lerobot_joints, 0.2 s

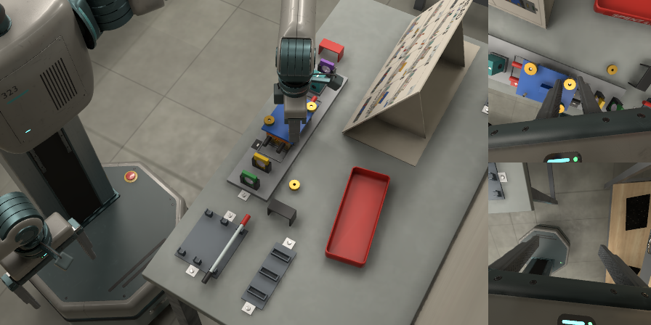R joints 97 50 -81 133 -76 98 -96, 436 -221 1025, 0 0 -100, 0 -100 0, 128. L joints 101 66 -99 117 94 -89 -86, 513 377 955, 0 1 -100, 68 -74 0, 33. Torso joints 673. Base. Camera 1054 -259 2198, -39 34 -86, 72 69 -5
{"right_j1.pos": 97.5, "right_j2.pos": 50.3, "right_j3.pos": -80.8, "right_j4.pos": 132.8, "right_j5.pos": -76.3, "right_j6.pos": 97.6, "right_j7.pos": -96.2, "right_grip.pos": 100, "left_j1.pos": 100.6, "left_j2.pos": 65.8, "left_j3.pos": -98.9, "left_j4.pos": 117.2, "left_j5.pos": 93.9, "left_j6.pos": -88.9, "left_j7.pos": -86.3, "left_grip.pos": 26, "t1.pos": 673.1, "forward.pos": 0.0, "left.pos": 0.0, "turn_left.pos": 0.0}

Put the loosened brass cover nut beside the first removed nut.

{"right_j1.pos": 97.0, "right_j2.pos": 50.4, "right_j3.pos": -81.1, "right_j4.pos": 133.0, "right_j5.pos": -76.9, "right_j6.pos": 97.4, "right_j7.pos": -96.1, "right_grip.pos": 100, "left_j1.pos": 99.4, "left_j2.pos": 65.9, "left_j3.pos": -98.1, "left_j4.pos": 117.3, "left_j5.pos": 93.3, "left_j6.pos": -88.8, "left_j7.pos": -124.2, "left_grip.pos": 26, "t1.pos": 677.3, "forward.pos": -0.1, "left.pos": 0.1, "turn_left.pos": 0.0}
